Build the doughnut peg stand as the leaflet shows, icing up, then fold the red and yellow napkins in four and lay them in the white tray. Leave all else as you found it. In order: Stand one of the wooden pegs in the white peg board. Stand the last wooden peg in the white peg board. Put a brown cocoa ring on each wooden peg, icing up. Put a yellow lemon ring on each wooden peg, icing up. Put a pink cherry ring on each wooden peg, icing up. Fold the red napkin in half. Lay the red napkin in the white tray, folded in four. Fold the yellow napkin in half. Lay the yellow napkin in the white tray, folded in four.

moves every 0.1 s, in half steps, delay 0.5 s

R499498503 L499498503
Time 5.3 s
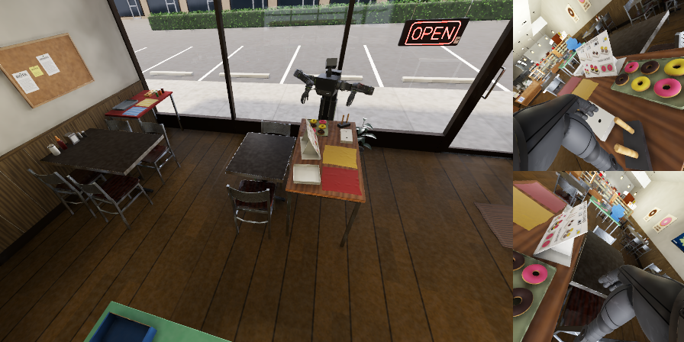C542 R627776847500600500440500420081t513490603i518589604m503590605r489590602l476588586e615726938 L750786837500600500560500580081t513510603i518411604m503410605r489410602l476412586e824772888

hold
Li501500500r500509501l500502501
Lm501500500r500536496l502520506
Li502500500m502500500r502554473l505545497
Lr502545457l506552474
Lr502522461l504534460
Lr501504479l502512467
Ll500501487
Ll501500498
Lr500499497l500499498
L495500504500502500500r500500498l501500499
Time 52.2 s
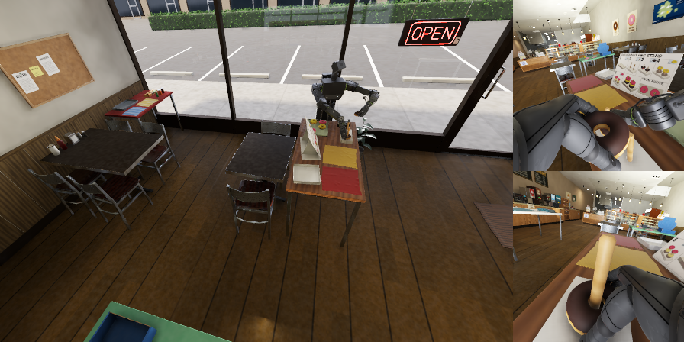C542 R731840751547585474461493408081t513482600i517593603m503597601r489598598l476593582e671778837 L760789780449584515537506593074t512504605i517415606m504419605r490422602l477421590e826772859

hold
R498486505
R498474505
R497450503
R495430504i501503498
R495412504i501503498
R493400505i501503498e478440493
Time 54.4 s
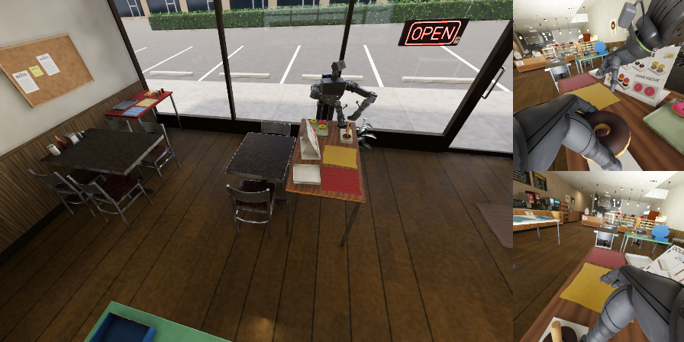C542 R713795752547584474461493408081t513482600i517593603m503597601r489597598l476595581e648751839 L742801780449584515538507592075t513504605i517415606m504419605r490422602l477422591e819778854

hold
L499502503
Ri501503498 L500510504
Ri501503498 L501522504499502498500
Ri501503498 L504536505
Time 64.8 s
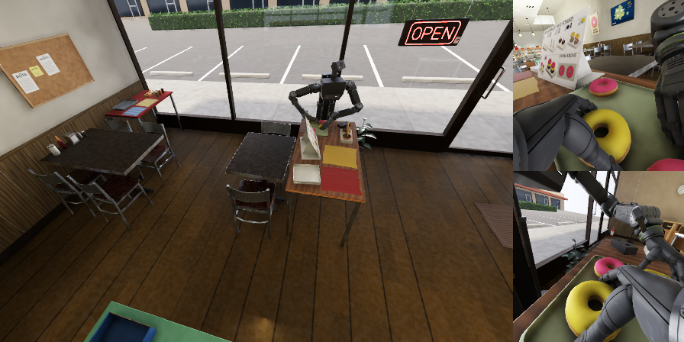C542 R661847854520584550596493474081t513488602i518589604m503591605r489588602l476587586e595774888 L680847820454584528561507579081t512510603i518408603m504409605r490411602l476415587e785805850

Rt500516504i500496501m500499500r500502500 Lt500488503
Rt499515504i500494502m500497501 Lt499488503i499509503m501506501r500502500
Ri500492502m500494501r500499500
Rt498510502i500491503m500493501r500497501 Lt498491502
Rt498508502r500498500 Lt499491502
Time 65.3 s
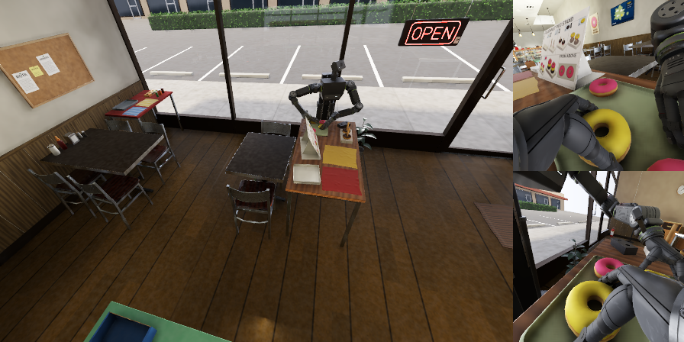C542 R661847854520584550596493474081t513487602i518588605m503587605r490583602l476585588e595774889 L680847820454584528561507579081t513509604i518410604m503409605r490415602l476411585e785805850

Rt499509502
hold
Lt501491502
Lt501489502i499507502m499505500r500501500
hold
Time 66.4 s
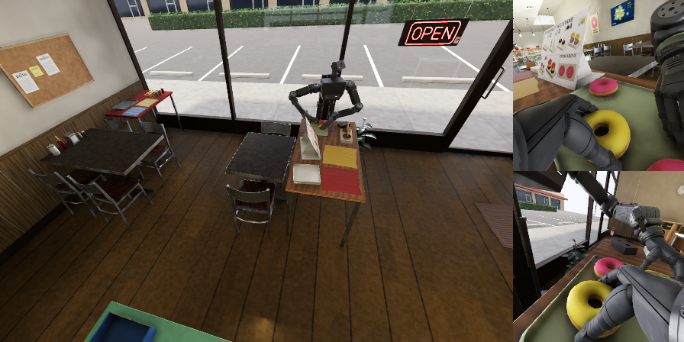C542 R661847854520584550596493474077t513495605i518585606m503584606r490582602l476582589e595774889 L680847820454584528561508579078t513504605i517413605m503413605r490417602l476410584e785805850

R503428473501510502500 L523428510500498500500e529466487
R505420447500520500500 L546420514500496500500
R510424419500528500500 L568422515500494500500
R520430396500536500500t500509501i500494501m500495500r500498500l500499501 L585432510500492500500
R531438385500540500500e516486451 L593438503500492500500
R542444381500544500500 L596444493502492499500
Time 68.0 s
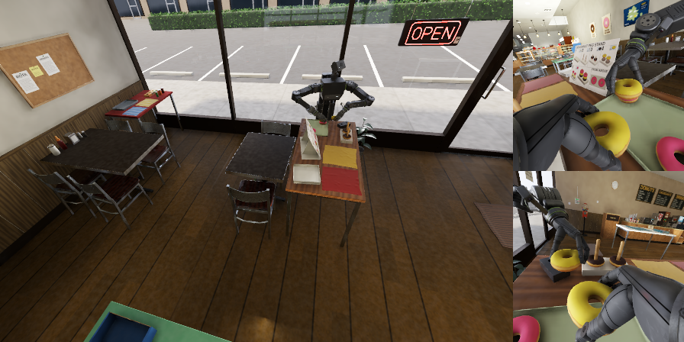C542 R677818809542585533569494428072t513498605i518582606m503581605r490578602l477579590e601767873 L714818816452585523552507585075t512503605i517416606m503415606r490419602l476410584e816789855

R588468395498544501500 L584466451500494500500t502491502i500502501m500504500
R592470398498546501500 L582470447500494500500
R595470401498546501500 L581470443500492500500
R598474404496546501500 L577474438500492500500
R602478409496544501500e652470450 L573478433499492498500
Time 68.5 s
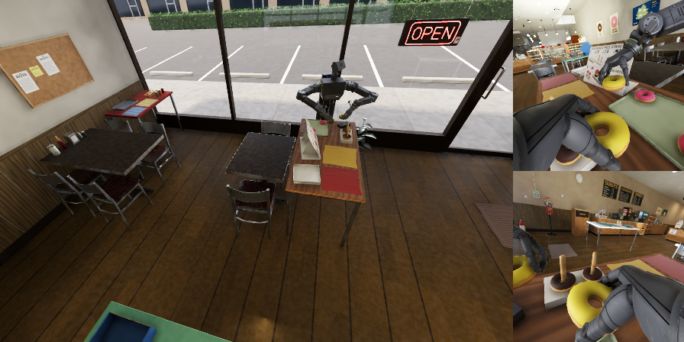C542 R693810785550584519543494410071t513497605i517581606m503581606r490577602l477579590e614760857 L733810807451585520548507588075t511503605i518416606m503415606r490419602l476410584e827781862

R607484420496542501500e647498459 L564486428499492498500t500493501i499504501
R606492431496540501500t499509501e635528467 L552492424499492498500
R589498453496534501500e608538475 L535498435500494500500
R566502470498524501500e580540484 L520502452500494500500
R537502486497516499500 L509502473
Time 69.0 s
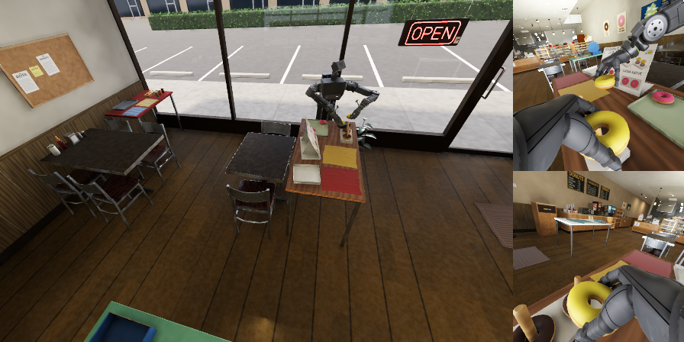C542 R712804764553584503512495401071t513497605i517581606m503580606r490577602l477579590e638747843 L750804795449584518543506590075t513502606i518415606m503414606r490419602l476410584e831778865

hold
hold
Lt499493501
hold
hold
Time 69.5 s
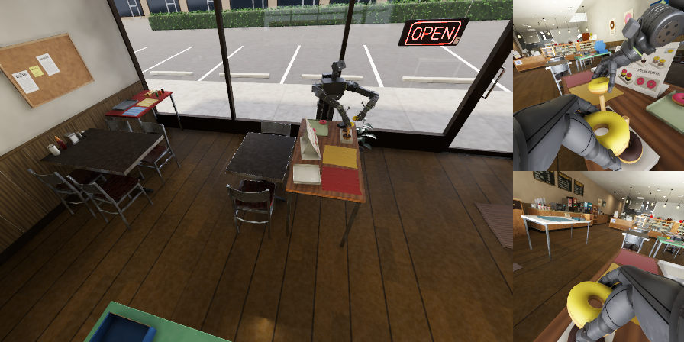C542 R731803751552585489489494401070t512498605i517581606m503580606r490577602l477579590e662750837 L759803781449584516539506592074t513502606i518415606m503415606r490419602l476410584e827777861

hold
R498498505 L497498503
R494498507t501508501m499496500 L493498505
hold
R494498507
L496498501
hold
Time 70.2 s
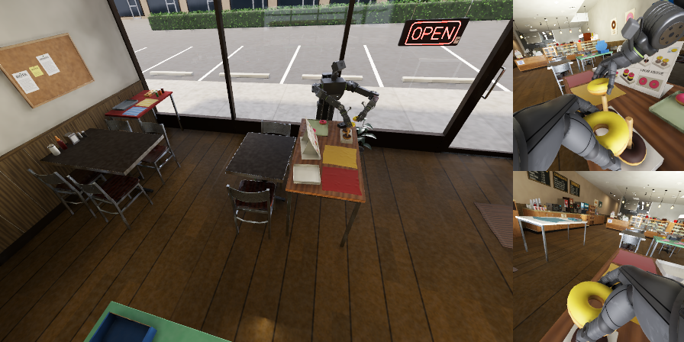C542 R732803750552585487487494401070t512498605i517581606m503580606r490577602l477579590e665751836 L759804780449585516538506592074t512502606i518415606m503415606r490419602l476410584e826777860

hold
hold
R494506502
R494516502e497526497
R492532501e496538495
R492542501
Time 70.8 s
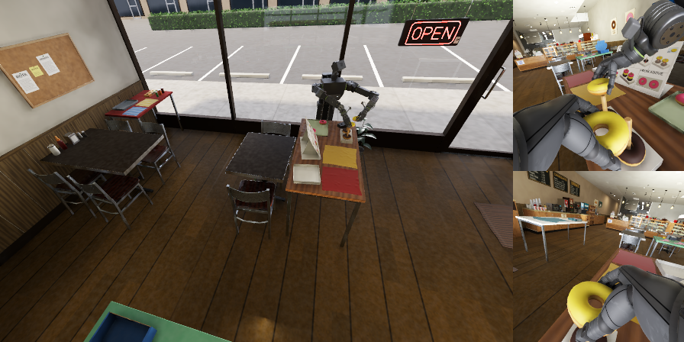C542 R732803751552585487487494401070t513498605i517581606m503580606r490577602l477579590e665750837 L759804780449585516538506592074t512502606i518415606m503415606r490419602l476410584e826778860

R492550501
R496554501
R498560505e507552495
R498568505
R498578505
R498582505
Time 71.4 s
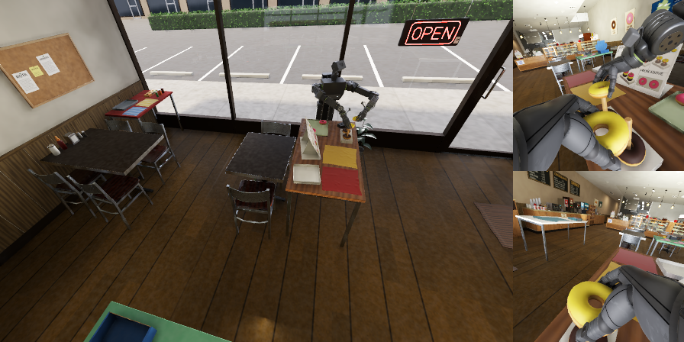C542 R731808751552585488487494401070t513498605i517581606m503580606r490577602l477579590e664755836 L759804780449585516538506592074t512502606i518415606m503415606r490419602l476410584e826778860

R498570505
R498554507t500506501i501496500m500497500
R498532505t500502500i500499500m500499500
Rt500499500i500501500m500501500r500501500
Rt500499500i500502500m500502500r500502500l500501499
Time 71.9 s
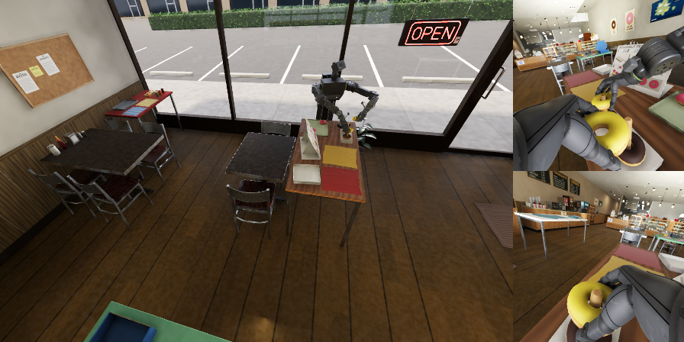C542 R731821750552585488487494401070t513498605i517581606m503580606r490577602l477579590e665764835 L759804780449585516538506592074t512502606i518415606m503415606r490419602l476410584e826778860

Rt500498500i500502500m500502500r500503500l500502499
Rt500498500i500502500m500503500r500503500l500503499
Rt500495499i500505499m500507500r500507500l499508496
R498498505t500488495i500511495m500512496r500515497l499513493
Rt500488495i500511495m501511496r500515496l500511494
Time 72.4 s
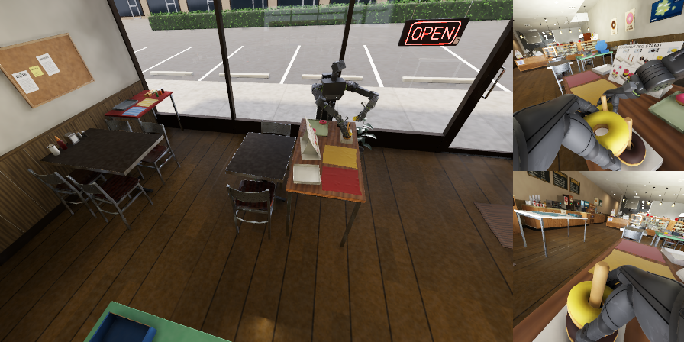C542 R731832750552585487487494401072t513497605i518582606m503581606r490577602l477579590e667772836 L759804780449585516538506592074t512502606i518415606m503415606r490419602l476410584e826778860

Rt500491496i500507496m501508496r500511496l500508495
Rt500497498i500505497
Ri500504497l500503497
hold
Rt501500500
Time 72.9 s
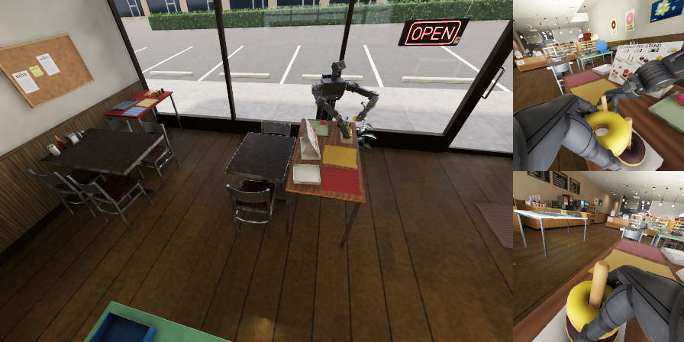C542 R731832750552585487487494401081t512490603i518588605m503589605r490586602l477584588e667772836 L759804780449585516538506592074t512502606i518415606m503415606r490419602l476410584e826778860

Rt500499500l499502499
Rl500501500
hold
hold
hold
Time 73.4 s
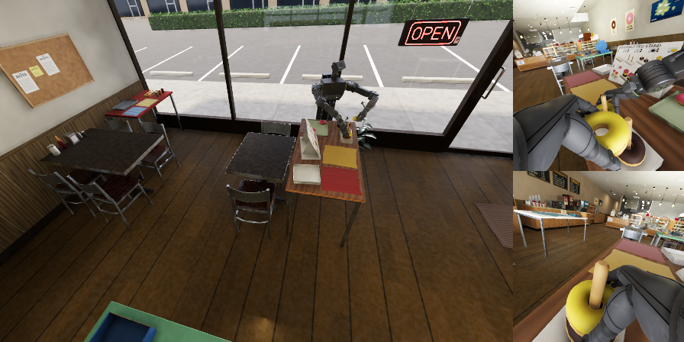C542 R731832751552585487487494401081t512483600i517593603m504597602r490597598l477593582e667772836 L759804780449585516538506592074t512502606i518415606m503415606r490419602l476410584e826778860

Rt500501500
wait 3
R498488505
R498474505
R496450506
R493430505e483454500
R491412505 L497496503
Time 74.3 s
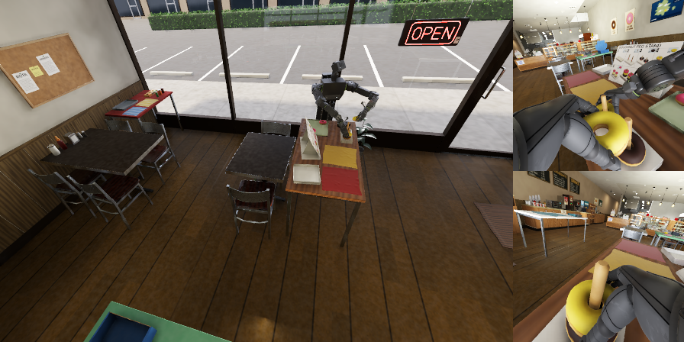C542 R731832751552585487487494401081t513483600i517593602m504597602r490597598l477594581e667772836 L759804780449585516538506592074t512502606i518415606m503415606r490419602l476410584e826778860

R490400506 L494494502
R483394506 L484486502
R472394504 L471480503
R448402505e454446509 L451480502497500499500
R429410504 L434486500
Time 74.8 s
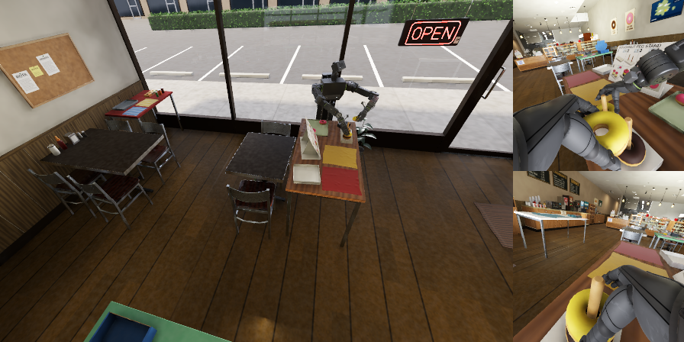C542 R730824751552585487486493401081t513483600i517593602m504597602r490597598l477594581e665768835 L759804780449585516538506592074t512502606i518415606m503415606r490419602l476410584e826778860

R415428503 L423498500
R413444501 L418510499498502501500
R428464502 L432514501
R449476502 L449512500
R474488504 L471508503
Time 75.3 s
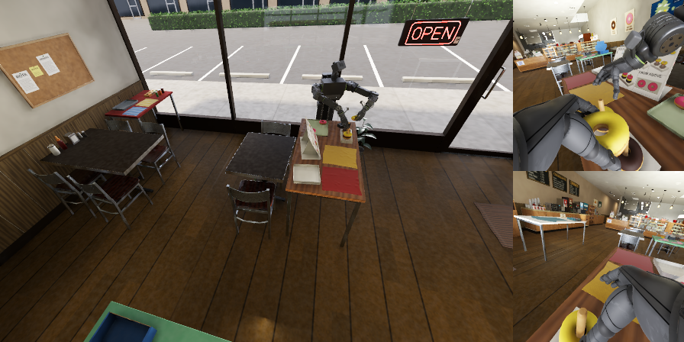C542 R725803751552585487486493401081t513483600i517593602m504597602r490597598l477594581e658755836 L754801780449585515538506592074t512502606i518415606m503415606r490419602l476410584e825777859

R489494504
hold
hold
hold
hold
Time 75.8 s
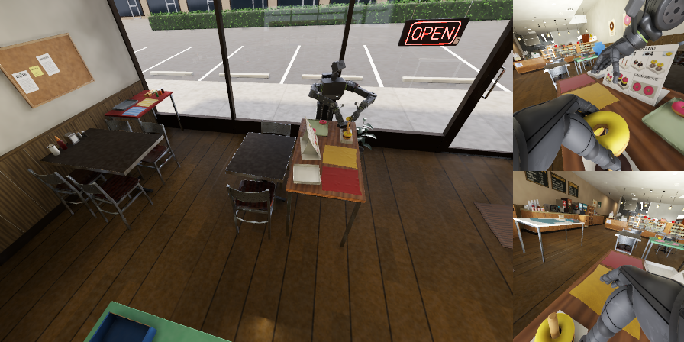C542 R710794751552585487487493401081t513483600i517593602m504597602r490597598l477594581e646750840 L740803780449585515539507592074t512502606i518415606m503415606r490419602l476410584e818778853

hold
R501498504 L501498502
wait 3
L501506504
L502516506
L503530507502498499500e501508502
L503542507e501512504
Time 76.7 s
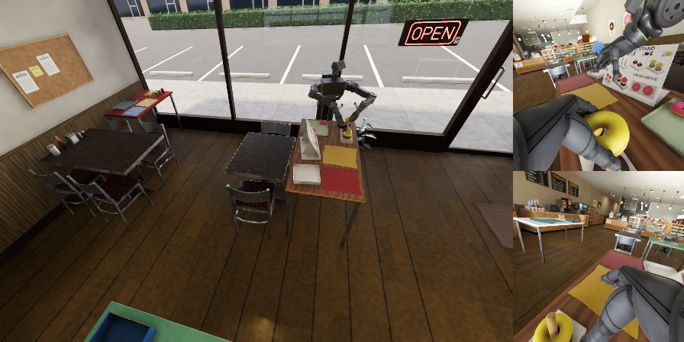C542 R710794751552585487487494401081t513483600i517593602m504597602r490597598l477594581e644750840 L739803780449585515539508592074t512502606i518415606m503415606r490419602l476410584e817778853

L502550506
L501554504
L501560504
L499568503
L499578503
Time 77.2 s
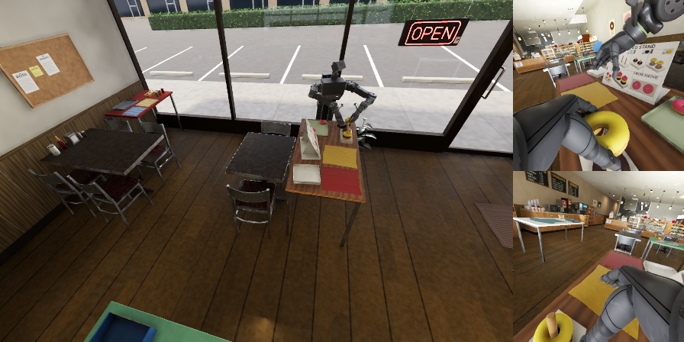C542 R710794751552585487487494401081t513483600i517593602m504597602r490597598l477594581e644750840 L739807780449585515539507592074t512502606i518415606m503415606r490419602l476410584e818779853

L499582503
L500572504
L500556504t500495501i499503501m501503501
L499532503t500498500i500501500m500501500
L501516502t500501500i500499500m500499500r500499500
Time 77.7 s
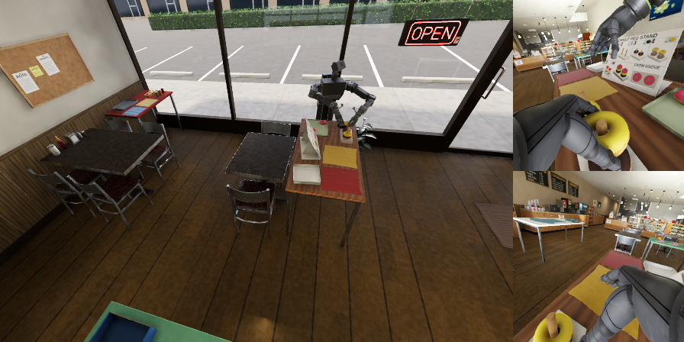C542 R710794751552585487487494401081t513483600i517593602m504597602r490597598l477594581e644750840 L740819780449585515538507592074t512502606i518415606m503415606r490419602l476410584e818784854

Lt500501500r500498500l500498499
Lt500501500i500497499m500497500r500497500l500497498
Lt500501500i500497499m500497500r500497500l500497498
Lt500505498i500490496m500494498r500493500l500496497
Lt501513494i500487493m500492496r500486496l500494495
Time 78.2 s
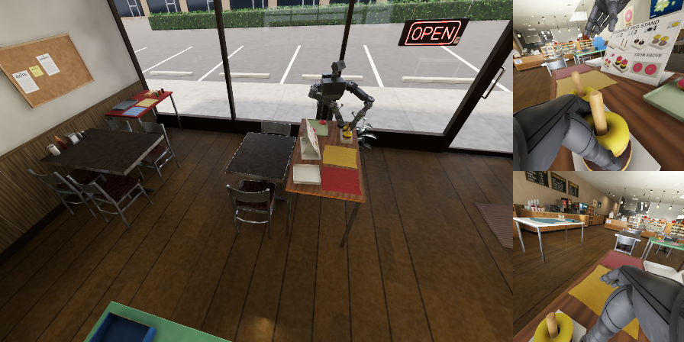C542 R710794751552585487487494401081t513483600i517593602m504597602r490597598l477594581e644750840 L740832780449585515538507592076t512503605i518416606m503415606r490419602l476410584e816790856

Li500488493r500488496l501496497
Lt500508496i500494496l500498498
R499498503 Ll500501501
Lt500501500m501499499l500502502
L499498503
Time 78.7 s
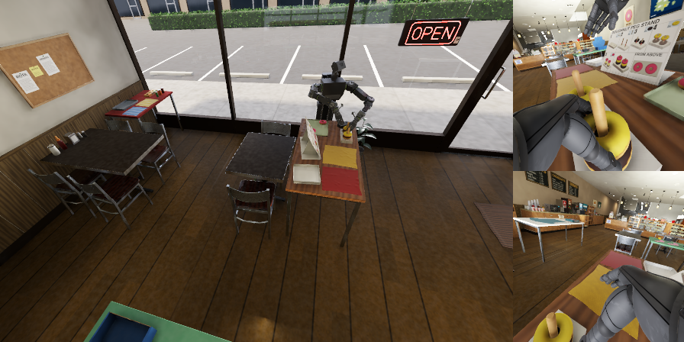C542 R710794751552585487487494401081t513483600i517593602m504597602r490597598l477594581e645750840 L740832780449585515538507592081t512507604i518410604m503409605r490413602l476406581e816791856

hold
hold
hold
hold
hold
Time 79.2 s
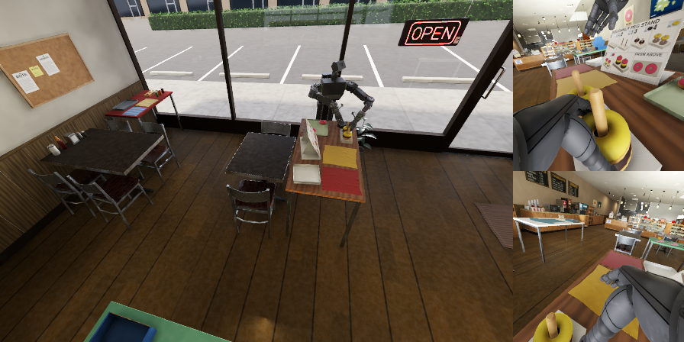C542 R709794751552585487487494401081t513483600i517593602m504597602r490597598l477594581e645750840 L740832780449585515538507592081t513517599i518405602m503404602r490403598l476404580e816791856

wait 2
L499486503
L501472502
L503444501e505472492
L503422501e510460492
R496500506 L503404503
R492502512t500499499i500504497m500501499r500501499l500501499 L500400506t500501499i500495497m500499499r500499499
R474506527500504500500t500498499i500506496 L490410519500504500500
R456512547498508501500e449480524 L478428532500506500500
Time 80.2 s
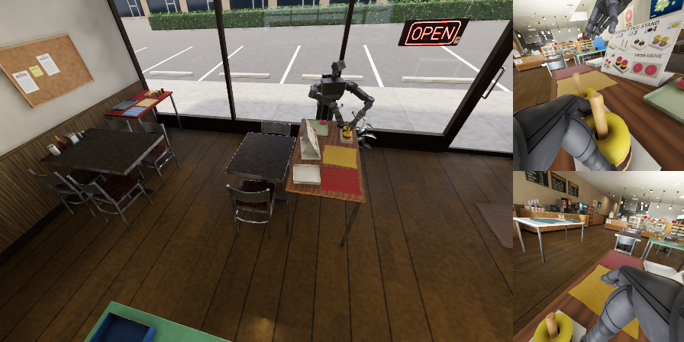C542 R709794751552585487487494401081t513483600i517593602m504597602r490597598l477594581e645750840 L740830780449585515538507592081t513518600i518405602m504403601r490403598l477405581e816790855

R437520569498512501500 L459454554500510500500
R424530587500514500500 L442476572500512500500
R423538596502514499500i501503498 L429496589500514500500
R426542597502514499500i501503498 L420508597501516502500e495504498
R433546592500514500500 L415518603501518502500
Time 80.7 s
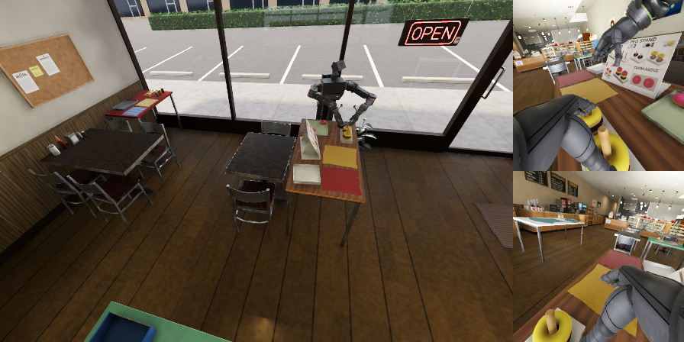C542 R707795753552585487485494401081t513482599i517595602m504598601r490598598l477594581e643750841 L740812782449585515539507592081t513518599i517404601m504403600r490402597l477405581e819782855

R435548587500514500500 L414526606501518502500
R437550582500514500500l499502499 L415530608500518500500
R438552578502512499500 L417534607500518500500
R436552574501512502500e445532553 L416536605500518500500
R433554571501512502500e449530556 L418540604501518502500
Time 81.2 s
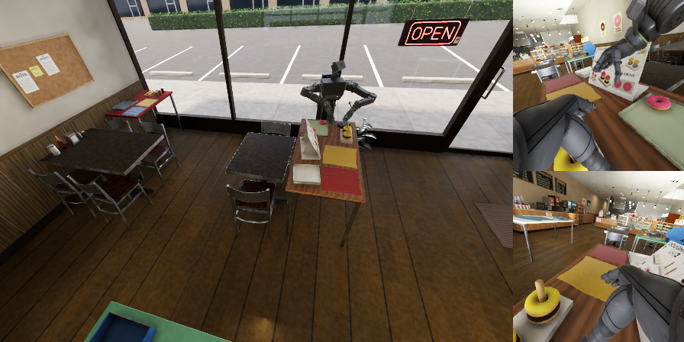C542 R692801770550585481476493403081t513481599i518596601m504598601r490598597l477594581e624748850 L727809797451585520547507588081t513519599i517403601m504402600r490402597l477405581e820780855

R429556566500514500500e450530560 L417542602501518502500
R421560562502514499500 L421546601501518502500
R413560557502516499500 L423548596500518500500
R403562550500516500500 L429550589500516500500
R397558539501516502500 L440550577500514500500
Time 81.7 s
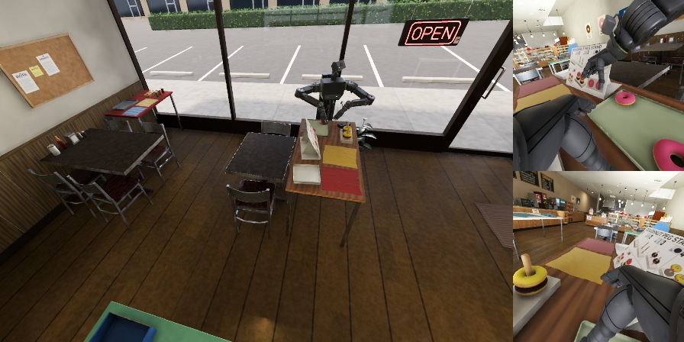C542 R679812786548585476466492406081t513481599i518596601m504598601r490598597l476596580e610755862 L709815819454585525558507581081t513519599i517403601m504402600r490402597l477405581e815785853

R397552529501514502500 L452546564500512500500e457538499
R415540520501512502500 L468536545e470526501
R440528512500508500500 L481526529500506500500
R468516506 L491514516
hold
